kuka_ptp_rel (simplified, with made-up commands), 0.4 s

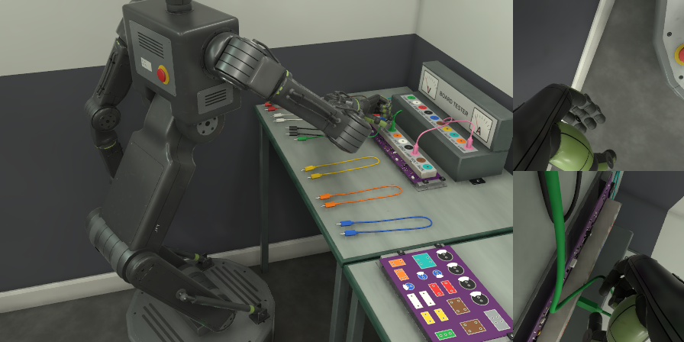R joints 48 32 -77 87 -22 -69 18, 614 -246 866, 52 -79 -33, 83 55 -2, 12, tips 17 28 106, 18 66 107, 7 43 74, -10 40 66, -22 39 60. L joints -33 11 -1 44 9 -29 37, -161 304 439, -69 -32 -65, -40 -58 71, 36, tips 15 -21 124, 21 -72 126, 4 -73 125, -12 -73 122, -27 -75 109. Torso joints 447. Base. Camera -649 -1121 1668, 52 65 -55, 77 -63 -1

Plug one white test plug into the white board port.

R: PTP_REL {A1 1.79, A2 0.16, A3 3.55, A4 10.36, A5 10.07, A6 -6.18, A7 -7.24}
L: GRIP(36.6)
